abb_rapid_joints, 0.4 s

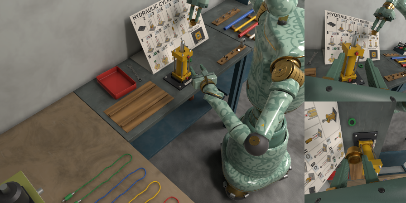R joints 110 75 -84 113 -103 101 -51, 450 -316 282, 19 33 -92, -86 51 0, 29. L joints 49 57 -60 128 -74 10 -49, 434 52 236, 35 -93 -3, -94 -35 0, 44. Torso joints 310. Base. Camera 515 1242 1271, 8 -68 -73, -100 -8 -4
T_ROB_R: MoveAbsJ [110.2,75.4,-83.8,112.7,-103.3,101.0,-51.4], vmax, fine, tool0;
T_ROB_R: g_MoveTo 28.6;
T_ROB_L: MoveAbsJ [48.7,57.4,-59.7,128.2,-73.8,10.3,-49.0], vmax, fine, tool0;
T_ROB_L: g_MoveTo 43.9;
Set_torso [309.7];
Set_base [0.0,0.0,0.0];

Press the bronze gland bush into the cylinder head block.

T_ROB_R: MoveAbsJ [111.1,56.1,-81.9,105.1,-101.6,101.4,-50.4], vmax, fine, tool0;
T_ROB_R: g_MoveTo 18.2;
T_ROB_L: MoveAbsJ [48.7,57.5,-59.8,128.3,-73.8,10.3,-48.9], vmax, fine, tool0;
Set_base [0.0,0.1,0.0];
